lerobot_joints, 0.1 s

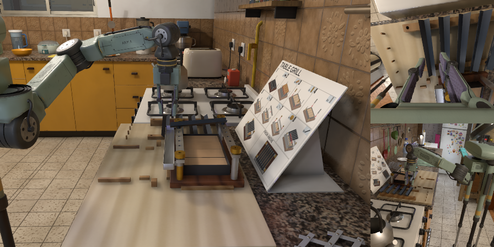R joints -67 113 73 101 -112 -103 72, 682 109 99, 3 9 -100, 94 -35 0, 33. Torso joints 578. Base. Camera 481 -860 401, 25 91 -34, 97 -26 1
{"j1.pos": -66.9, "j2.pos": 113.4, "j3.pos": 73.2, "j4.pos": 100.6, "j5.pos": -111.5, "j6.pos": -102.6, "j7.pos": 71.6, "grip.pos": 27, "t1.pos": 578.0, "forward.pos": 0.0, "left.pos": 0.0, "turn_left.pos": 0.0}

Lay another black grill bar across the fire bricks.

{"j1.pos": -68.9, "j2.pos": 112.6, "j3.pos": 75.0, "j4.pos": 102.3, "j5.pos": -110.8, "j6.pos": -100.9, "j7.pos": 66.2, "grip.pos": 27, "t1.pos": 578.3, "forward.pos": 0.0, "left.pos": 0.2, "turn_left.pos": 0.0}
